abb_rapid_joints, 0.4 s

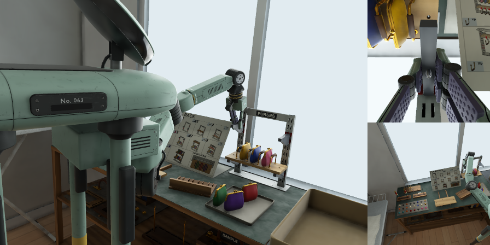R joints -45 109 76 53 89 95 158, 897 196 1048, 31 7 -95, -21 98 0, 13. Torso joints 597. Base. Camera -165 -648 1354, 63 74 -23, 77 -64 6
MoveAbsJ [-45.1,109.2,76.5,53.1,89.4,94.9,157.6], vmax, fine, tool0;
g_MoveTo 13.4;
Set_torso [597.3];
Set_base [0.0,0.0,0.0];

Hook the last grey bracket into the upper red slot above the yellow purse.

MoveAbsJ [-45.5,108.6,76.7,54.1,89.6,94.2,157.2], vmax, fine, tool0;
g_MoveTo 0.0;
Set_base [0.0,0.2,0.0];
